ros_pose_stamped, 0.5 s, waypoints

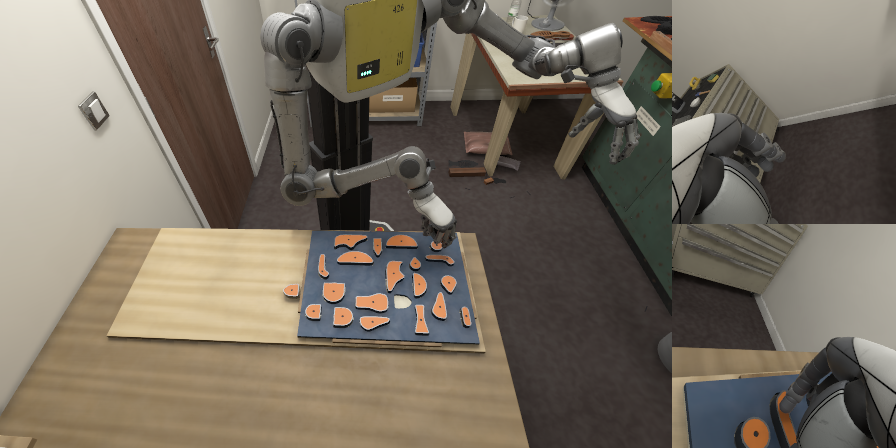R 487 -50 955, 2 -3 -100, 98 18 2, 27, tips 14 20 134, 17 81 135, 7 46 77, -11 44 68. L 582 341 1162, 0 0 -100, -100 0 0, 104, tips 9 10 133, 25 -112 135, 6 -113 135, -11 -113 131. Base. Camera 892 -568 1737, -58 30 -75, 51 86 -6
right_pose: {position: {x: 0.4865, y: -0.0499, z: 0.9546}, orientation: {x: 0.639, y: 0.769, z: -0.003, w: 0.016}}
right_gripper: {position: 0.0272}
right_thumb: {thumb_x: 0.0136, thumb_y: 0.0204, thumb_z: 0.1338}
right_index: {index_x: 0.0167, index_y: 0.0813, index_z: 0.1355}
right_middle: {middle_x: 0.0071, middle_y: 0.0463, middle_z: 0.0772}
right_ring: {ring_x: -0.0108, ring_y: 0.0438, ring_z: 0.0684}
left_pose: {position: {x: 0.5824, y: 0.3414, z: 1.1616}, orientation: {x: 0.707, y: -0.707, z: 0.000, w: 0.002}}
left_gripper: {position: 0.1037}
left_thumb: {thumb_x: 0.0088, thumb_y: 0.0099, thumb_z: 0.1331}
left_index: {index_x: 0.0249, index_y: -0.1125, index_z: 0.1348}
left_middle: {middle_x: 0.0065, middle_y: -0.1125, middle_z: 0.1353}
left_ring: {ring_x: -0.0114, ring_y: -0.1133, ring_z: 0.1313}
base: {forward: 0.0000, left: 0.0000, turn_left: 0.000}

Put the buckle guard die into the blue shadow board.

right_pose: {position: {x: 0.4433, y: -0.2401, z: 0.9654}, orientation: {x: 0.761, y: 0.649, z: -0.006, w: 0.007}}
right_gripper: {position: 0.0284}
right_thumb: {thumb_x: 0.0138, thumb_y: 0.0197, thumb_z: 0.1339}
right_index: {index_x: 0.0167, index_y: 0.0820, index_z: 0.1354}
right_middle: {middle_x: 0.0062, middle_y: 0.0474, middle_z: 0.0797}
right_ring: {ring_x: -0.0108, ring_y: 0.0436, ring_z: 0.0715}
left_pose: {position: {x: 0.5820, y: 0.3407, z: 1.1619}, orientation: {x: 0.707, y: -0.707, z: 0.000, w: 0.001}}
